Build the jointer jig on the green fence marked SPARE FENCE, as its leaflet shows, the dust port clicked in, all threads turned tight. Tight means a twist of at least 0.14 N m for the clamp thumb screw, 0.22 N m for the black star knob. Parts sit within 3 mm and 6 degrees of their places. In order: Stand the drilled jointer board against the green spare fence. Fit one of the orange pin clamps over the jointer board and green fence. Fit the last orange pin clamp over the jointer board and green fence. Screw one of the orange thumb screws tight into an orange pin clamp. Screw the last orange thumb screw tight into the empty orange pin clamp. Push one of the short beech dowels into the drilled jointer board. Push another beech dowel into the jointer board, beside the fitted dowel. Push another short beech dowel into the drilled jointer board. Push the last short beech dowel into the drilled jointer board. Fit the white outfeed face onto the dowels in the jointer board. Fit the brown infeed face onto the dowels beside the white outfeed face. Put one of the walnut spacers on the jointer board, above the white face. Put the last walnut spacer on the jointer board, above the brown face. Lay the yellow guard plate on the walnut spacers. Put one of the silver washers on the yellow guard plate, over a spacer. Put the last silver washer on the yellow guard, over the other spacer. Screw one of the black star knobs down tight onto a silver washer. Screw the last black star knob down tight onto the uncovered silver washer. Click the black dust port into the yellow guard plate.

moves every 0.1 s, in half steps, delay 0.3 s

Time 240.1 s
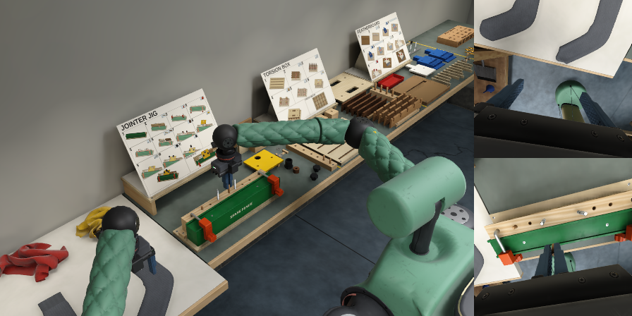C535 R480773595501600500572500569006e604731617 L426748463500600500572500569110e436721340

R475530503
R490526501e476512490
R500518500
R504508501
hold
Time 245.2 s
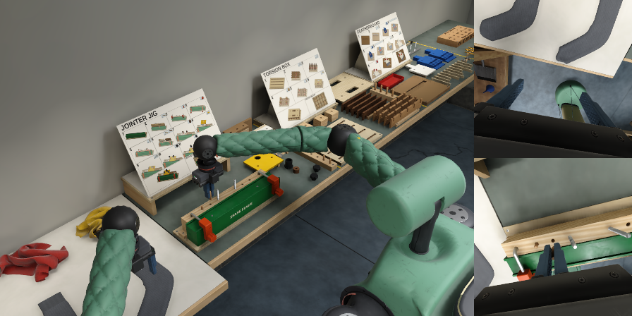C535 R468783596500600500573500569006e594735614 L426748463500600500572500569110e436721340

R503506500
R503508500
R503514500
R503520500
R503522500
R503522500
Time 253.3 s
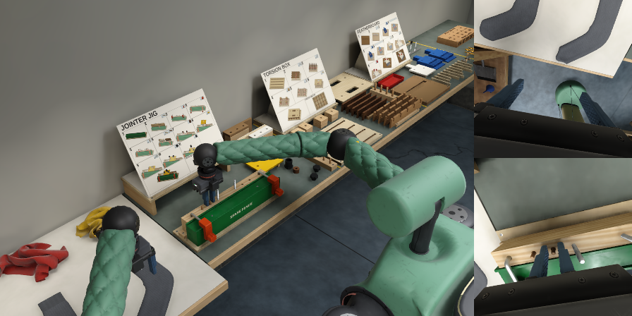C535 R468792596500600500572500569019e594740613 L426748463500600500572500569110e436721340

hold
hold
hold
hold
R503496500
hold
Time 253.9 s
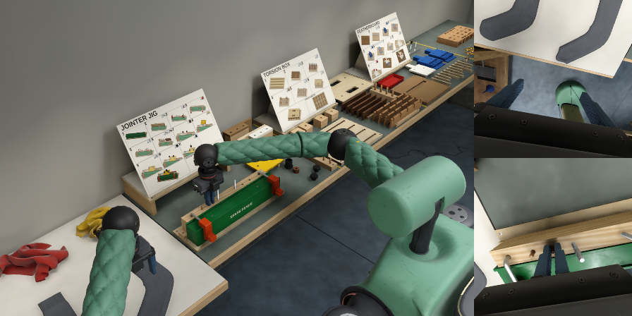C535 R468792596500600500572500569006e594740614 L426748463500600500572500569110e436721340

R503498500
R503500500
hold
R503502500
hold
hold
R503502500500500500513
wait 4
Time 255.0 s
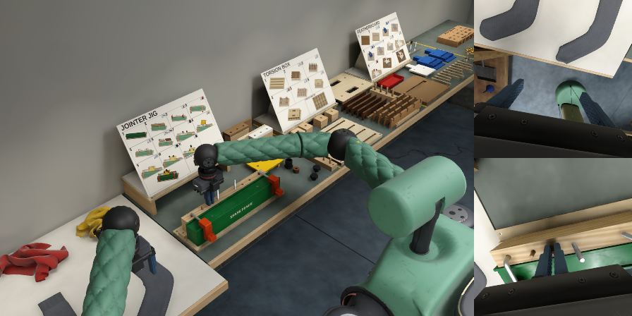C535 R468792596500600500572500569019e594740613 L426748463500600500572500569110e436721340

hold
R503490500
R503478500
R503462500
R504448499
R506434500e484472496
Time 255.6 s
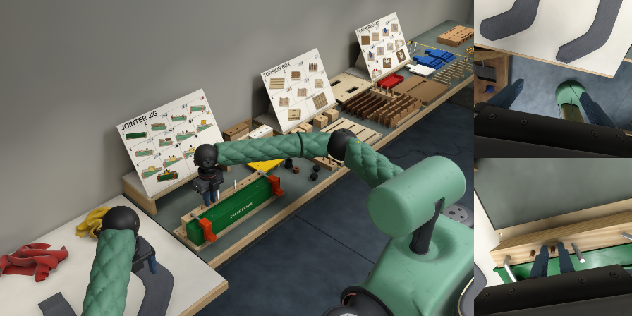C535 R468791596500600500572500569019e594739614 L426748463500600500572500569110e436721340

R510428504500500500505e489466497
R524436516e506472503
R540452525
R558470538
R575484552
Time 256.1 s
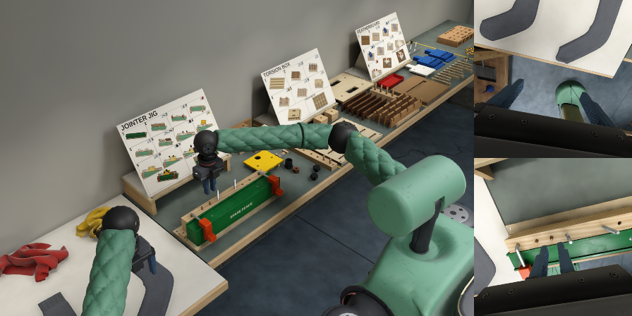C535 R470775597500600500572500569024e596731615 L426748462500600500572500569110e436721340

R589502564e578508521
R600512572e585512520
R605516574e590514517 Le494500511
R605520571e589516513
R602522571e588520509
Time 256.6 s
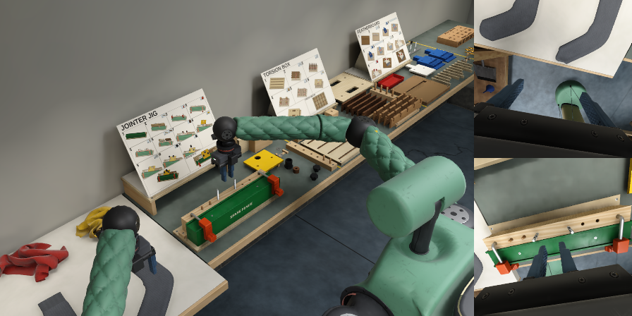C535 R491773612500600500572500569024e617731621 L427748463500600500572500569110e436720340

R600516572e585508506
R603520572 Le493504516
R603518572
R603516572
R607524574
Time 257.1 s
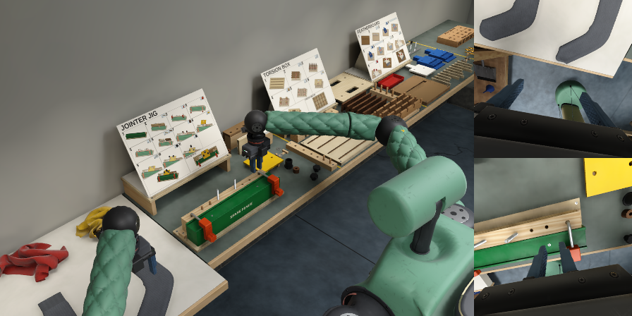C535 R519779632500600500572500569024e645733623 L426748463500600500572500570110e436722340

R602520571
R600522572
R603522572e564506487
R600522569e559504486
R603522572e558502484
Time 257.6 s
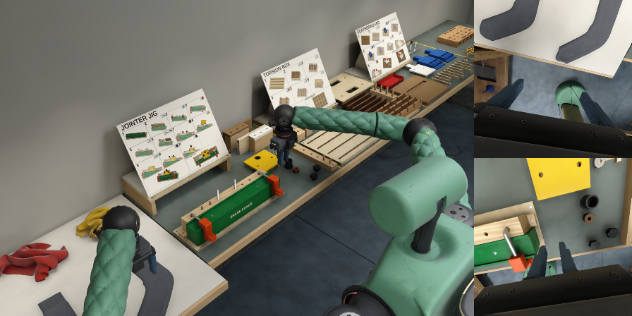C535 R547785652500600500572500569024e670736620 L427747463500600500572500569110e436721340

R602522571
R599522568
R593522565
R578518555
R565512545
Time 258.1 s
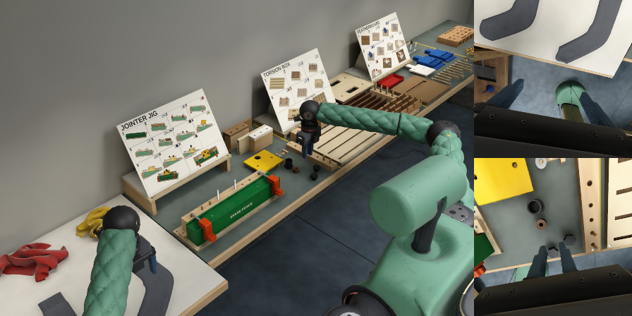C535 R574792672500600500572500569024e688736615 L427747463500600500572500569110e436721340

R544506530
R530504518e500496500
R516500507
hold
hold
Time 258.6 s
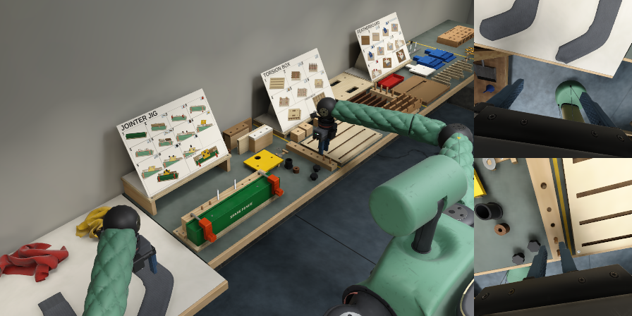C535 R590796683500600500572500569024e695737612 L427747463500600500572500569110e436721340

hold
hold
hold
R497496497
R496496496
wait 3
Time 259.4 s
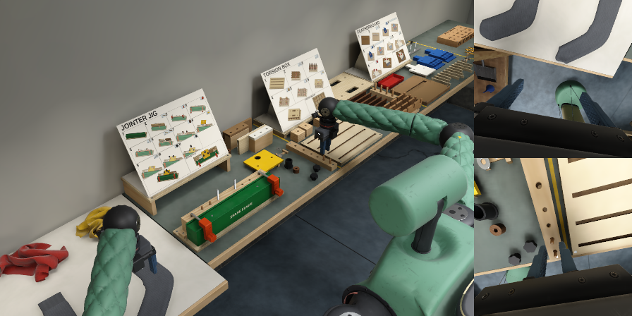C535 R590796683500600500572500569024e695736612 L427747463500600500572500569110e436721340

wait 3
R501502499
R501510499
R501518499
R501522499
R501524499
R500524497
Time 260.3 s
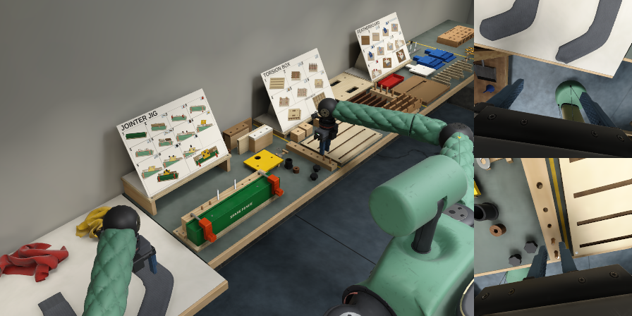C535 R590797683500600500572500569024e695737612 L427747463500600500572500569110e436721340

R500516497
R500508497
hold
hold
R501496499501500501476
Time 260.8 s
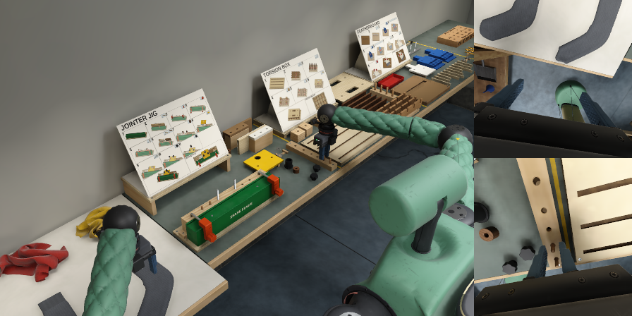C535 R590804683500600500572500569024e695739612 L427747463500600500572500569110e436721340

hold
hold
hold
hold
hold
